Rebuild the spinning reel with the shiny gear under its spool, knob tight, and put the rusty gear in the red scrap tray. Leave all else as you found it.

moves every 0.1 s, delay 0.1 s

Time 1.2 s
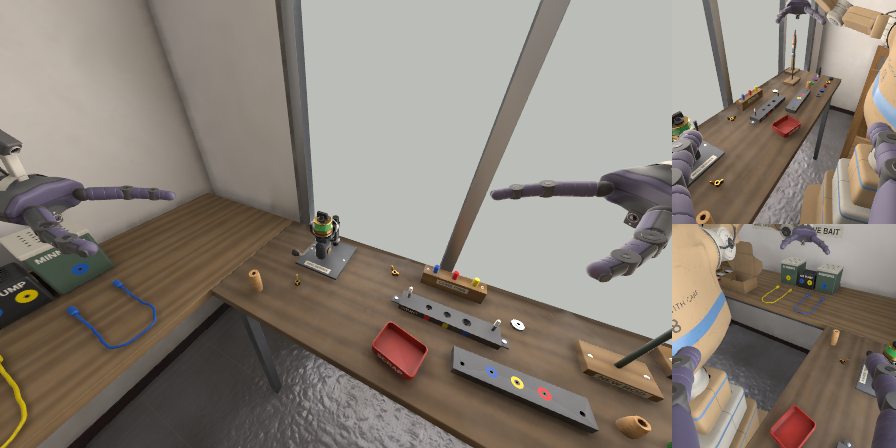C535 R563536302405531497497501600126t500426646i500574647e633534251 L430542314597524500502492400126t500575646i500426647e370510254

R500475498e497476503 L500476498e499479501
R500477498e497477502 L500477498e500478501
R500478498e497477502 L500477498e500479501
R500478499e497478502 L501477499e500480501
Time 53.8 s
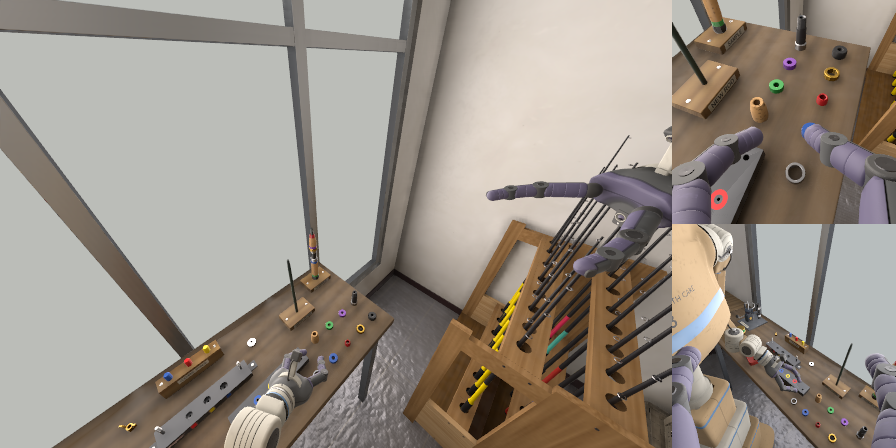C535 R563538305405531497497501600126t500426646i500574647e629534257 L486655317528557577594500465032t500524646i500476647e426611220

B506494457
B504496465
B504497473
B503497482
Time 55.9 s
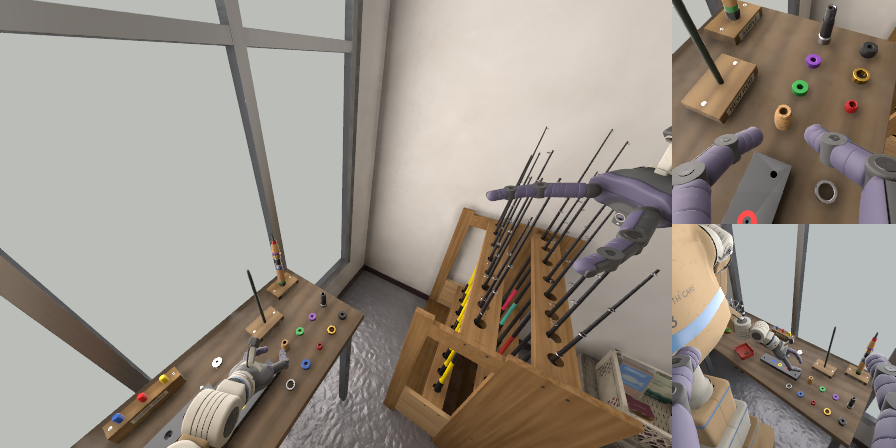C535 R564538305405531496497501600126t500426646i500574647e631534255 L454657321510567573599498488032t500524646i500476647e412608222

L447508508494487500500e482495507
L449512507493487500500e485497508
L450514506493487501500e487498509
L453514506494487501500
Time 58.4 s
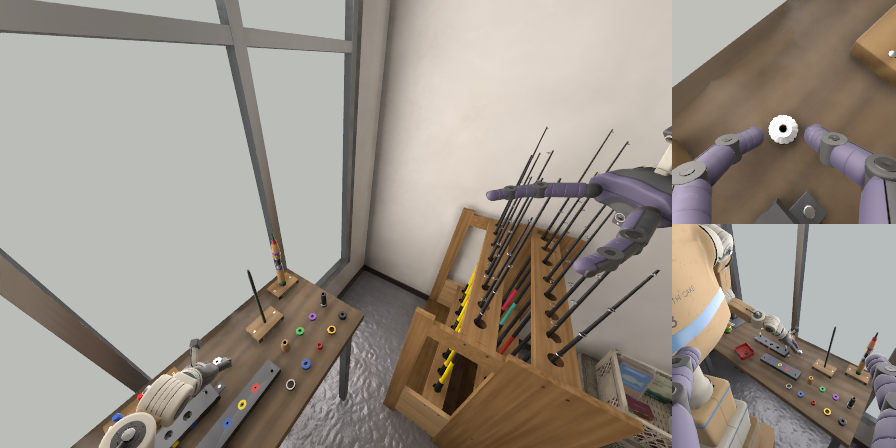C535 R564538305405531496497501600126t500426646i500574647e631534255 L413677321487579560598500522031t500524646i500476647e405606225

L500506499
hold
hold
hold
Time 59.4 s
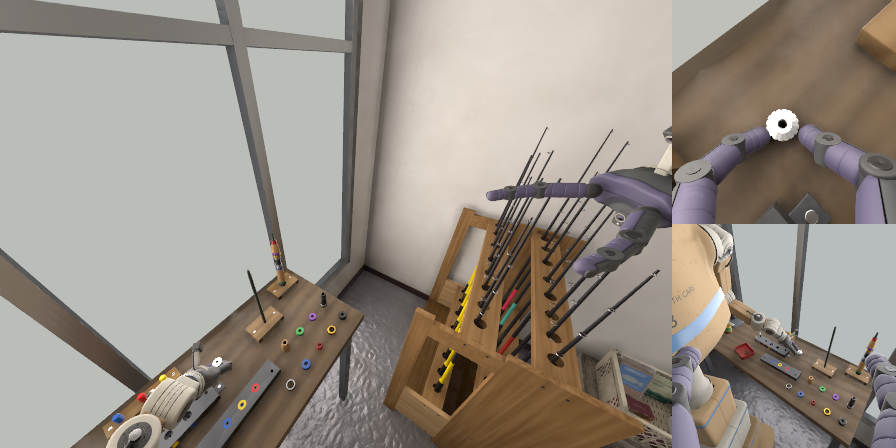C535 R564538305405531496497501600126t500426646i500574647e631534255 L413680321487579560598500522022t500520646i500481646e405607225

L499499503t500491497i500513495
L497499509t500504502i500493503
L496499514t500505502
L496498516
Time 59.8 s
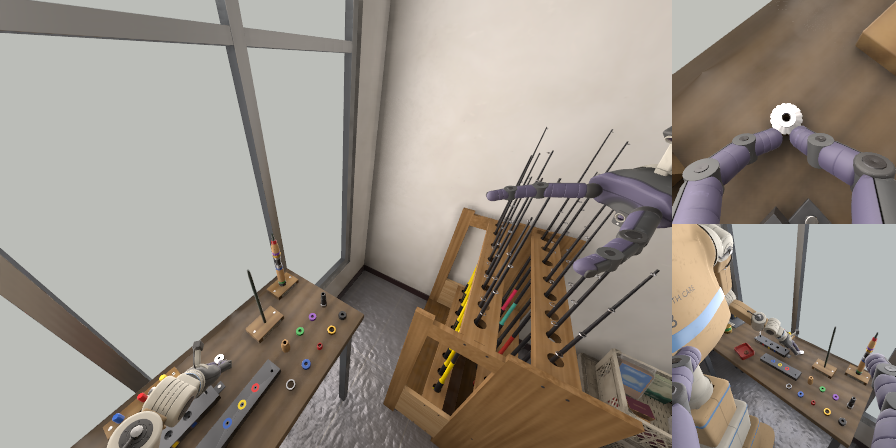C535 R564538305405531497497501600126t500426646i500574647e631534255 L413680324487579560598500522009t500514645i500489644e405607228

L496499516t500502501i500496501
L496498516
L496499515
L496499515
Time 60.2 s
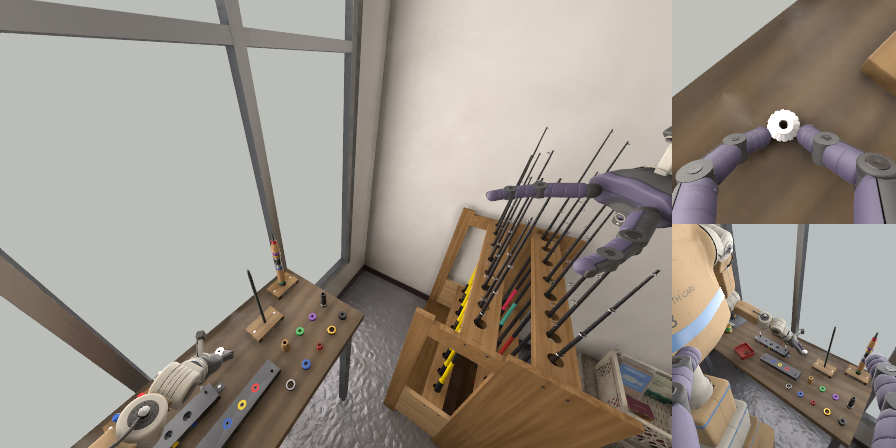C535 R564538305405531497497501600126t500426646i500574647e631534254 L411680330487579560598500522020t500518646i500482647e406608232

L497499511
hold
hold
hold
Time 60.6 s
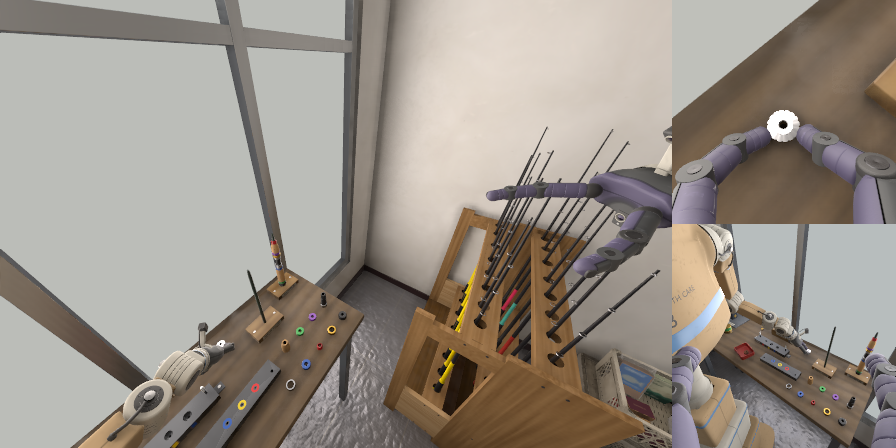C535 R564538305405531497497501600126t500426646i500574647e631534254 L410680334487579560598500522020t500518646i500482647e406609236

hold
L500489499501499501500t500506499i500494500e496498499
L500481499503498502500t500508499
L501484499506494504500
L501493500510491506500t500502500i500497500
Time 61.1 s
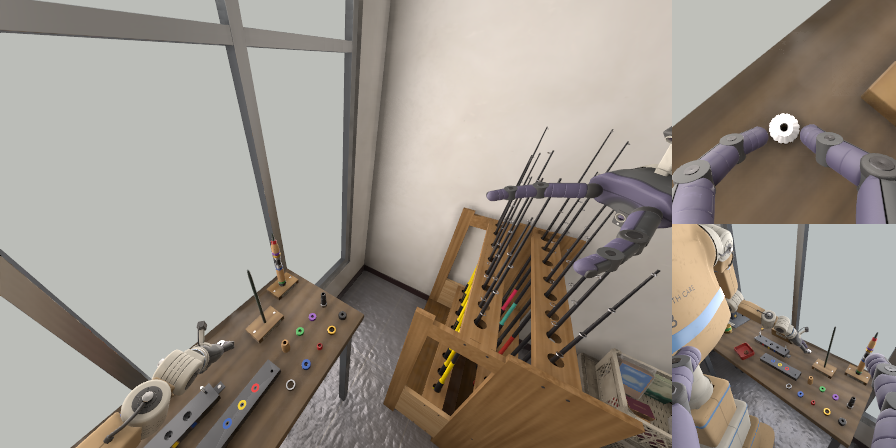C535 R564538305405531496497501600126t500426646i500574647e631534254 L410676334485578561597501523028t500523646i500478647e405608235

L502498501512489507500
L501498501513489507500
L501499501514489507500
L500499500514489508500
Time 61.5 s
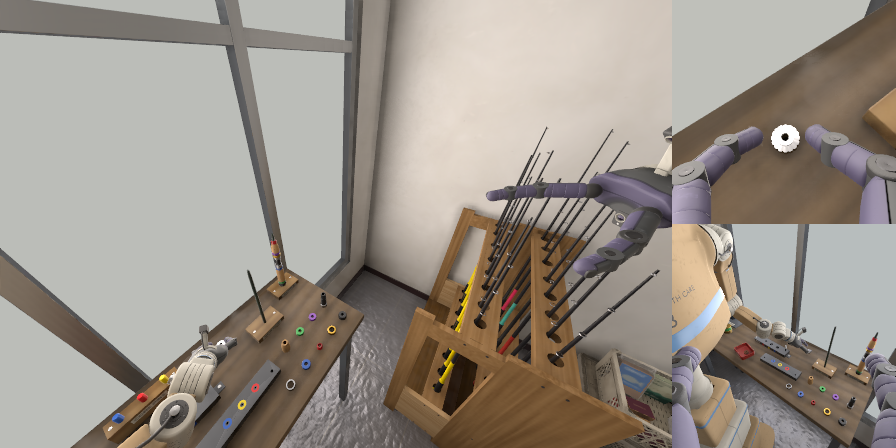C535 R564538305405531496497501600126t500426646i500574647e631534254 L410674335470566569593504537033t500525646i500476647e413611235

L500499501515489508500
L501499501515490507500
L501499501515492506500
L501499500514493505500
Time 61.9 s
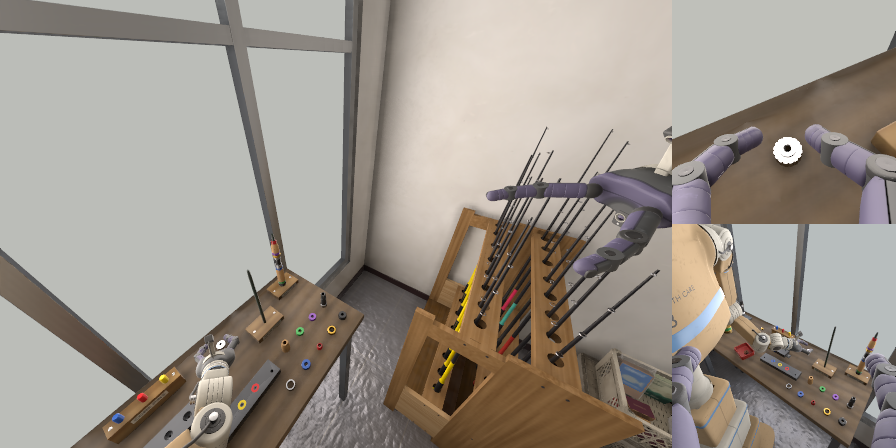C535 R564538305405531497497501600126t500426646i500574647e631534254 L410674336454547575586504551033t500525646i500475647e425614238

L500499500511494504500
L500499500508496503500
hold
hold
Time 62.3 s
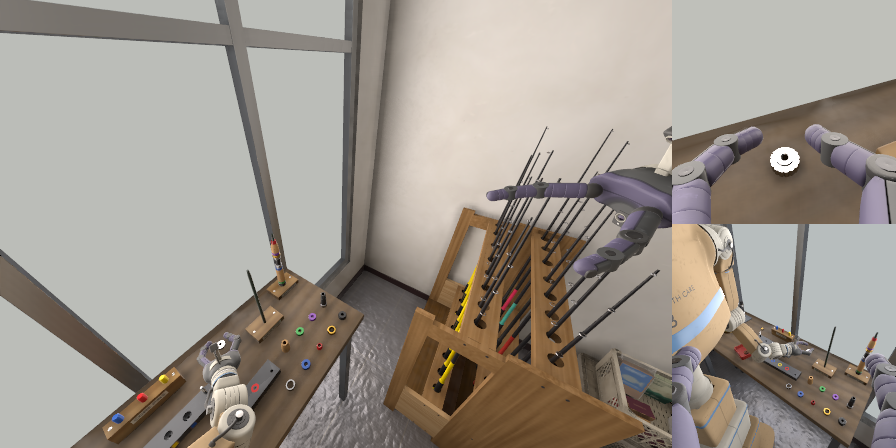C535 R564538305405531497497501600126t500426646i500574647e631534254 L410673336445531577582500558033t500525646i500475647e436615244

hold
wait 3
L498499499
L498499499501500500500
hold
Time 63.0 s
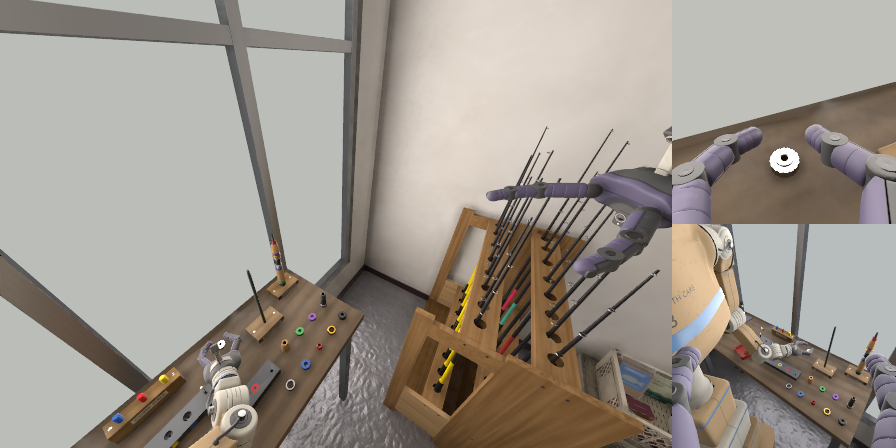C535 R564538305405531496497501600126t500426646i500574647e631534254 L410673336445531577582500558033t500525646i500475647e435615244

hold
L499506499t500501500
L500512499
L500515499
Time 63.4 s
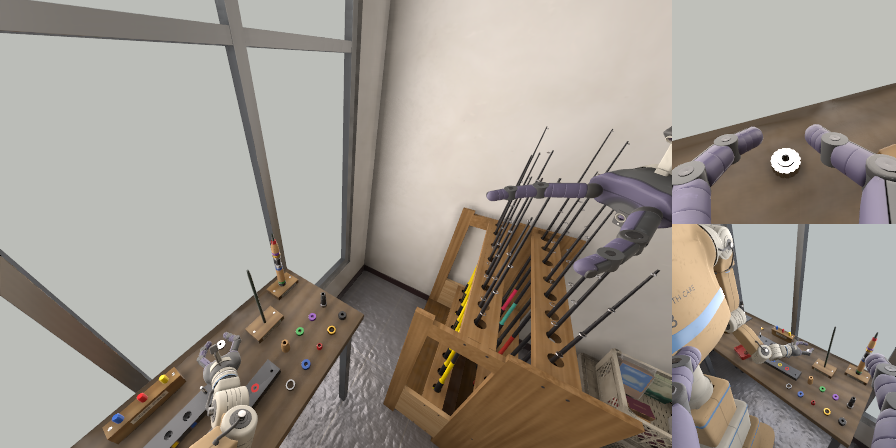C535 R564538305405531496497501600126t500426646i500574647e631534254 L410674336445530578582500558033t500525646i500475647e436615245

L499514500
L498513500
L499511499
hold
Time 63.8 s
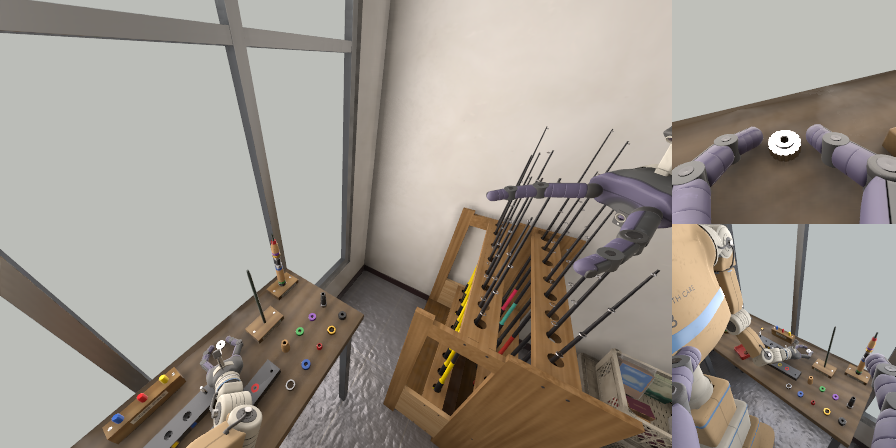C535 R564538305405531497497501600126t500426646i500574647e631534254 L410680336445530578582500558034t500526646i500475647e441614252

L500502499
Lt500500501
hold
Lt500496501i500505500
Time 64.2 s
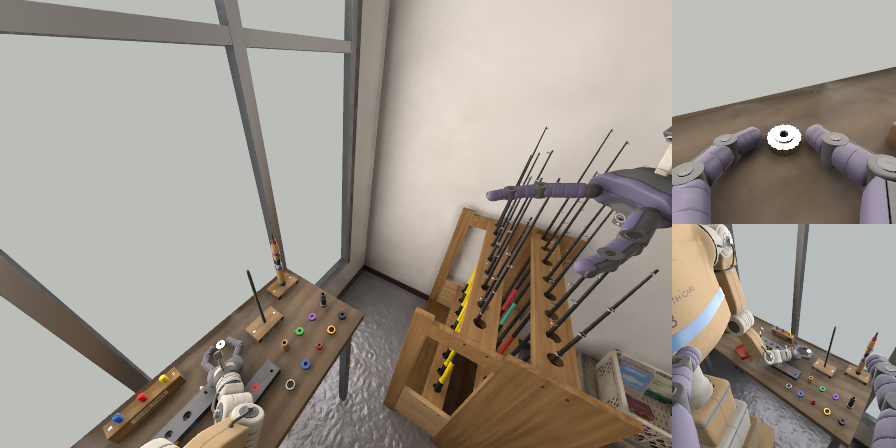C535 R563539305405531497497501600126t500426646i500574647e630534255 L410681337445529578582500558033t500525646i500475647e442613255

Lt500495500
L499501498t500495500
L499501498t500494500i500506500
Lt500494500i500506500
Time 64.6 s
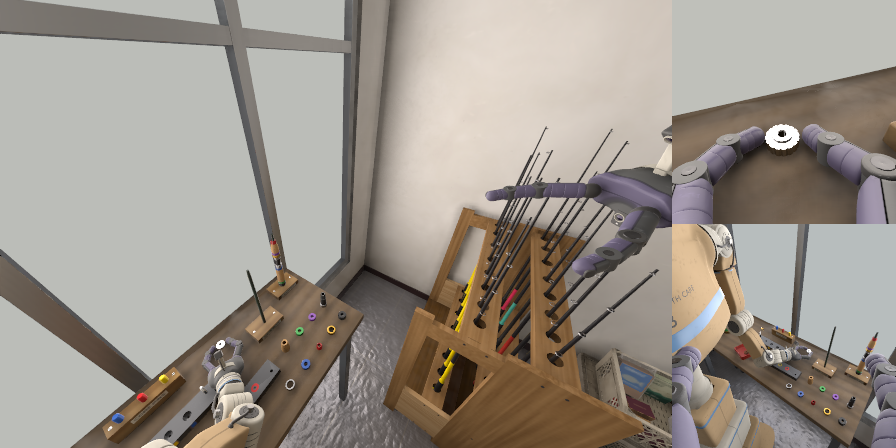C535 R563539305405531496497501600126t500426646i500574647e630534255 L410681337445530578582500558027t500522647i500478647e442613255

Lt500493500i500506500
Lt500493499i500507499
Lt500496498i500505498
Lt500493497i500510496
Lt500491496i500512495
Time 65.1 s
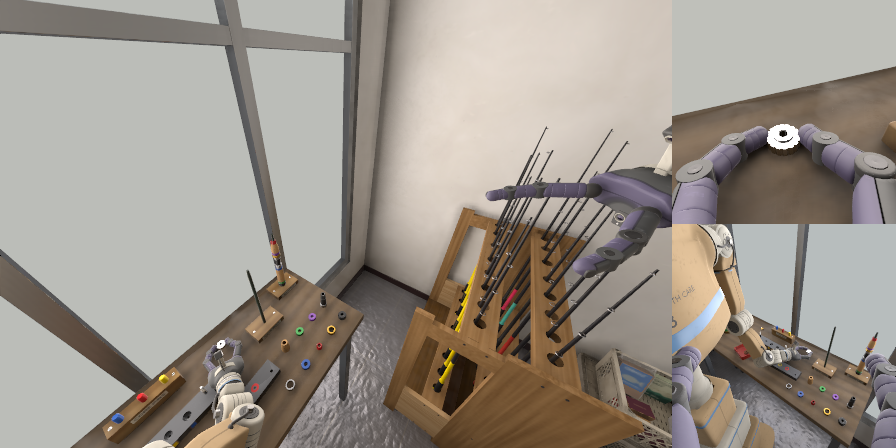C535 R563538305405531496497501600126t500426646i500574647e630534255 L410681337445530578582499558022t500520647i500481647e442613254

L498500498i500511496
L498496498i500510497
L498491498
L499485499t500493497i500509497
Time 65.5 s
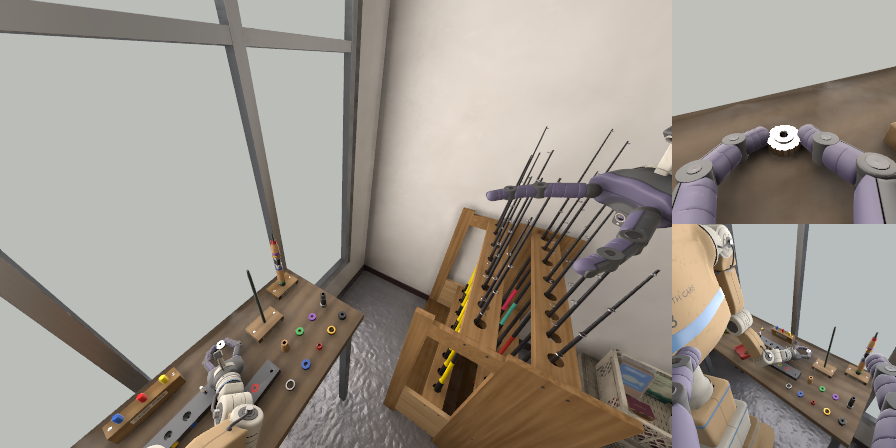C535 R563538305405531496497501600126t500426646i500574647e631534254 L410680336445531578581500558021t500519646i500481647e440614251

L499480499t500495498i500506498e483503483
L500470499t500496499
L501463499500501500500
L511461497499504499500
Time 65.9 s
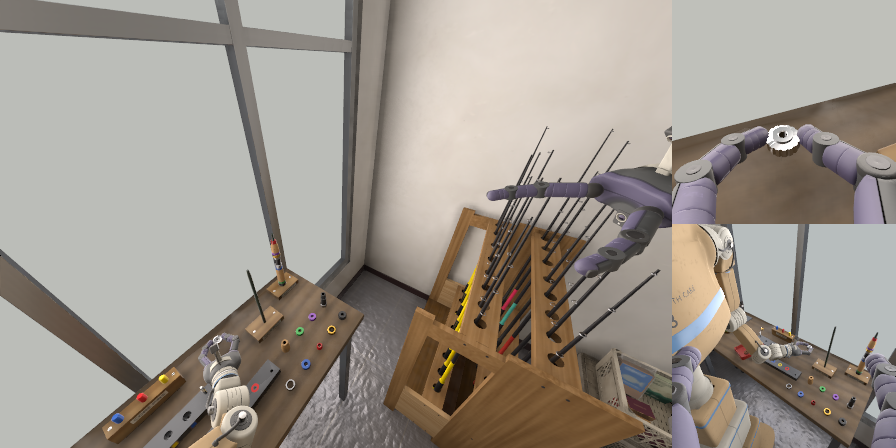C535 R564538305405531496497501600126t500426646i500574647e631534254 L411669336445531578582500558022t500519646i500481647e432615242

L523464495498509499500
L536472493497514499500t500494498i500509497
L542479492497516499500t500493498e485496483
L544484492498517498500t500492498i500510497
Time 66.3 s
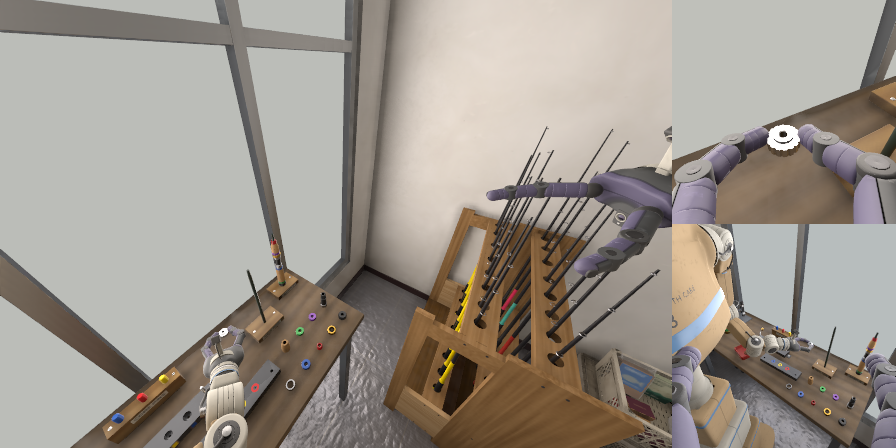C535 R564538305405531496497501600126t500426646i500574647e631534254 L422659334457535583589501546021t500519646i500481647e427614234

L541486492499517499500t500492497i500511496
L531489494500513499500
L523492495500510500500
L512495498t500494498i500510497
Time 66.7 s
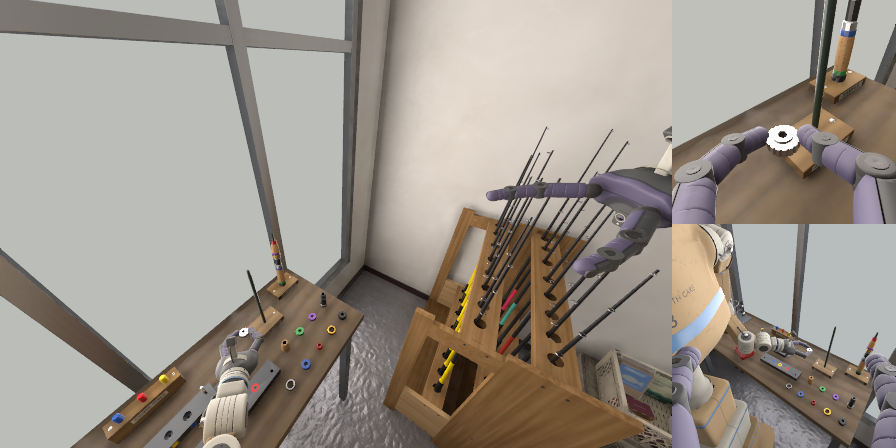C535 R564538305405531496497501600126t500426646i500574647e631534255 L437654332475538589596500527021t500518646i500481647e423613229

Lt500496499i500507498
Li500506498
hold
hold
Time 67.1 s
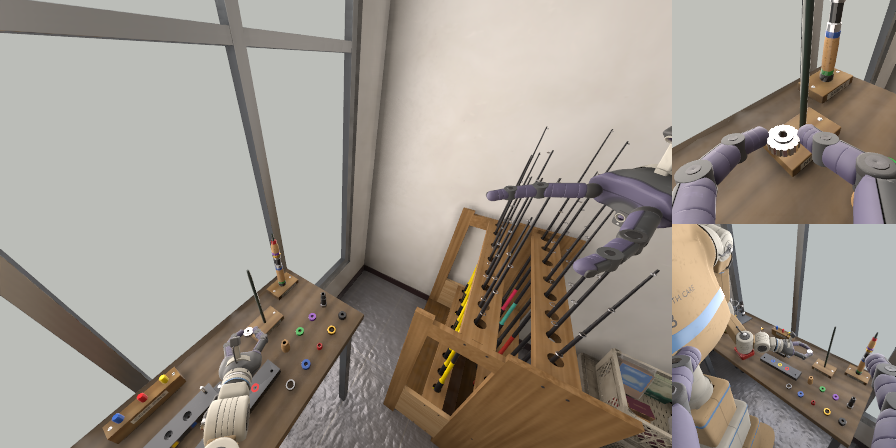C535 R564538305405531496497501600126t500426646i500574647e631534255 L440653332477537590597501524022t500519646i500481647e422612228

B499501504
B498502512
B497503522
B496504532
B494506540
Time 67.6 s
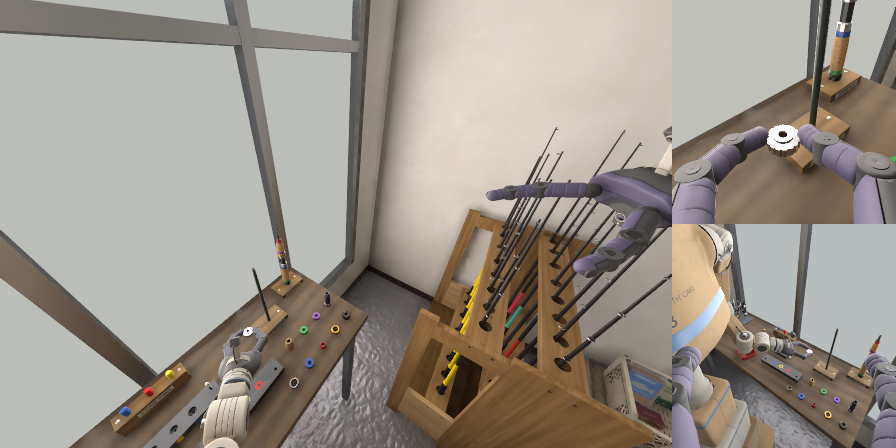C535 R563538305405531497497501600126t500426646i500574647e630534255 L439653332477537590597501524022t500519646i500481647e422612228

L499499499 B493507548
B491508556
B490508563
B489509570
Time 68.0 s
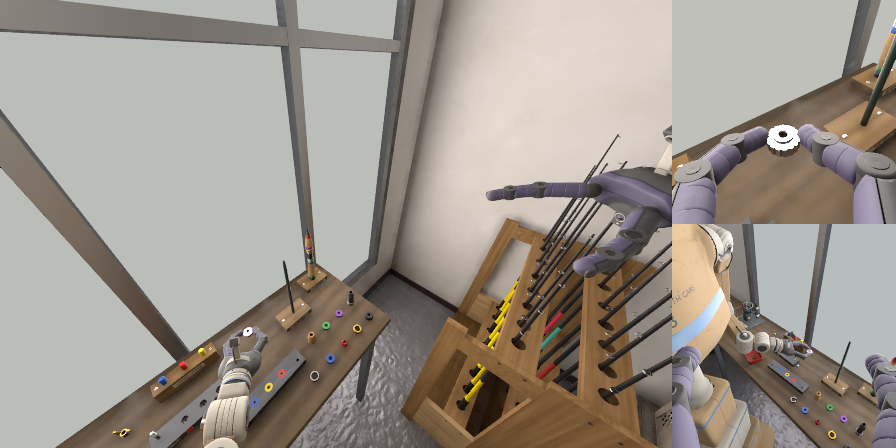C535 R563538305405531496497501600126t500426646i500574647e629534257 L439653332477537590597501524022t500519646i500481647e421612226

B489510575
B488511579
B487512584
B487512587
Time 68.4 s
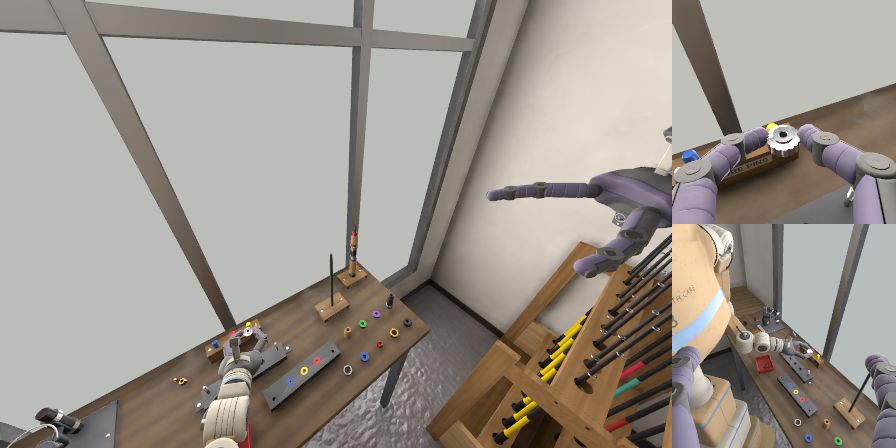C535 R563539305405531496497501600126t500426646i500574647e628534258 L440653332477537590597501524022t500519646i500481647e421612225

B487512586
B487511586
B486512587
B487511585
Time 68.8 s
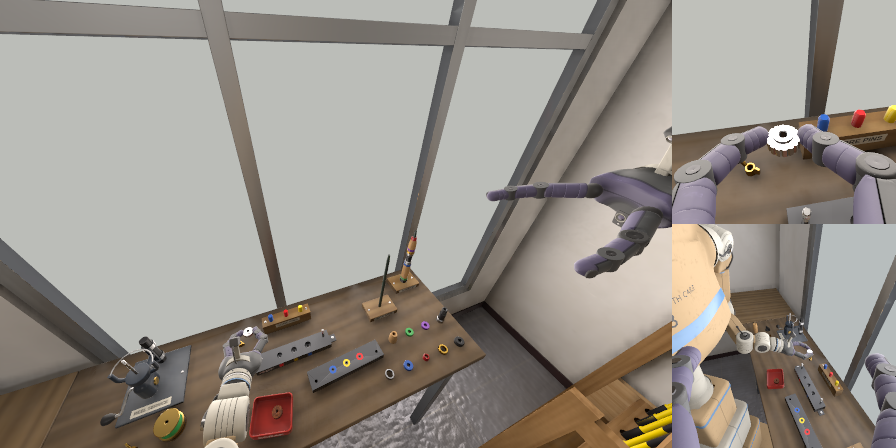C535 R564538305405531496497501600126t500426646i500574647e629534258 L440653332478538590597500524022t500519646i500481647e421612225

B487511582
B488510577
B489510573
B490510567
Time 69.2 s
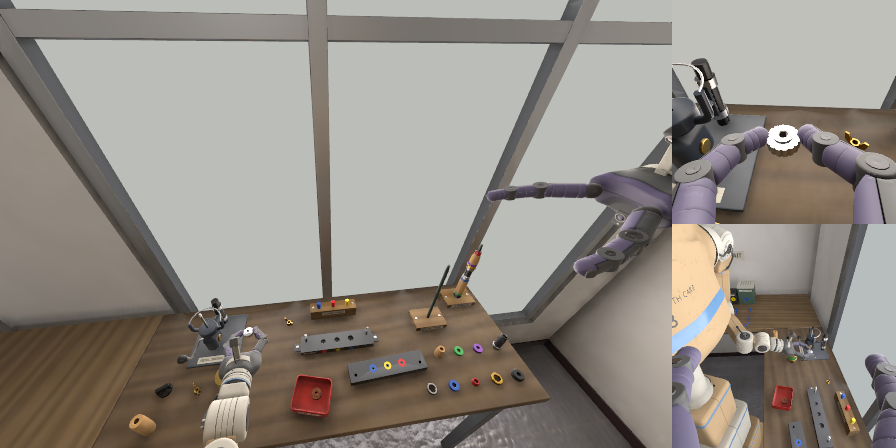C535 R564538305405531496497501600126t500426646i500574647e629534257 L440653332478537590597500524022t500519646i500481647e421612226

B491509559
B492507553
B493506545
B495505537
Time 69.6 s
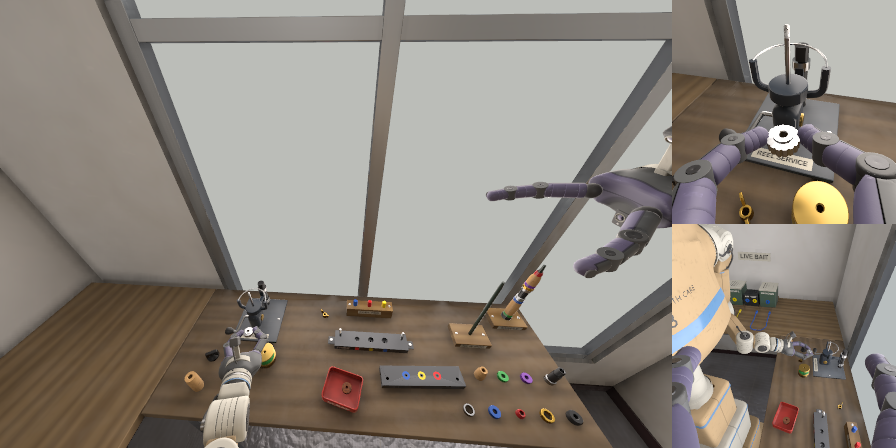C535 R564538305405531496497501600126t500426646i500574647e630534256 L440653332478537590597500524022t500519646i500481647e422612227

B496504527
B497502518
B499501508
hold
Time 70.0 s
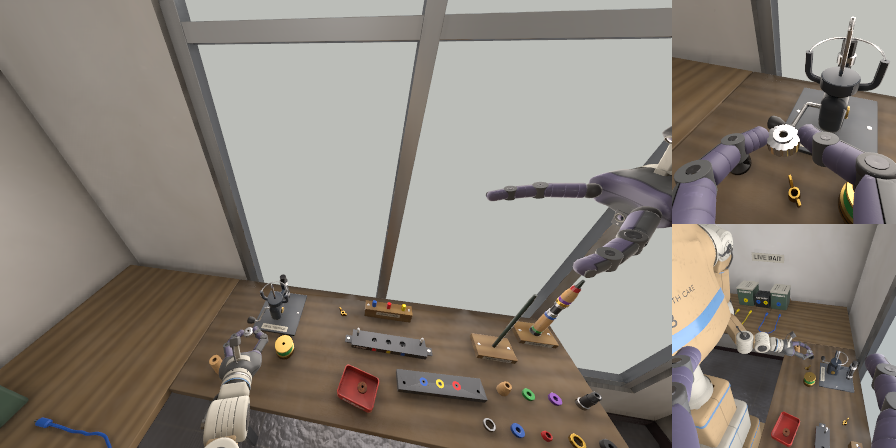C535 R564538305405531496497501600126t500426646i500574647e631534254 L440653332478537590597500524022t500519646i500481647e422612228

hold
hold
hold
L500491503500504500500
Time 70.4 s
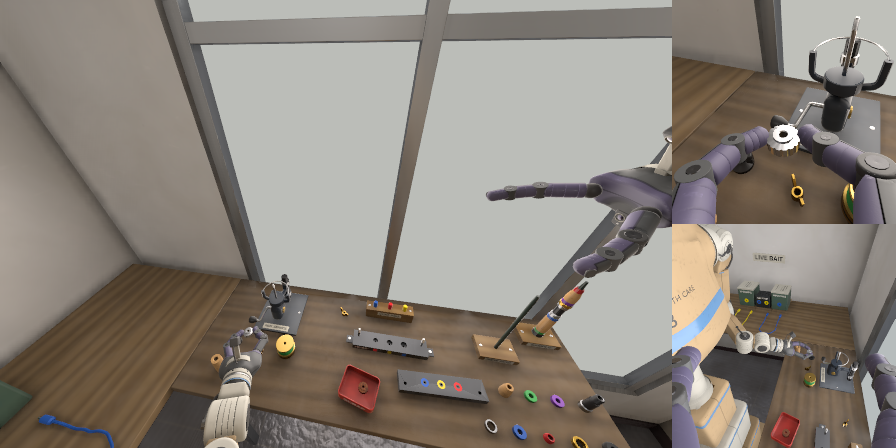C535 R564538305405531496497501600126t500426646i500574647e631534254 L440653332477537590597501524022t500519646i500481647e422612228

L502482509501507500500
L503474514502511499500
L504469517502514499500
L505465519503516500500
